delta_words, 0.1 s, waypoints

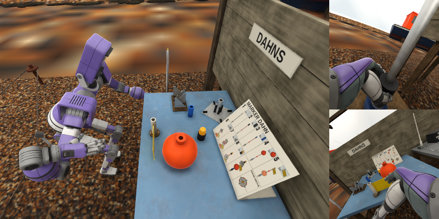R -342 614 429, 27 47 84, 95 0 -30, 96, tips 15 -12 123, 21 106 124, 4 106 125, -13 107 122. L 3 1139 1287, 77 61 -17, -22 0 -98, 47, tips 15 -14 125, 23 -76 126, 6 -76 124, -11 -43 56. Base. Camera 1658, -1 71 71, 100 2 0

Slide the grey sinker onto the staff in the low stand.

R up 1 near 1 tipaway 0t500500500i500500500r500500500 L down 8 tipaway 0 close 15t506459487i499520496m500520493r500500500 B500500500
